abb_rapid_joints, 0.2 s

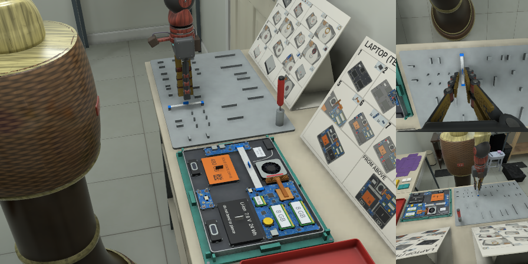R joints -18 21 49 99 -1 11 13, 438 132 911, 0 0 -100, -9 100 0, 15. Torso joints 409. Camera 384 -1005 1539, 6 82 -56, 99 -10 -5
MoveAbsJ [-17.9,20.6,49.2,99.1,-0.7,10.8,13.4], vmax, fine, tool0;
g_MoveTo 14.6;
Set_torso [409.5];

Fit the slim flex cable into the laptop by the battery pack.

MoveAbsJ [-18.1,21.1,49.3,98.7,-0.7,10.6,13.6], vmax, fine, tool0;
g_MoveTo 14.1;
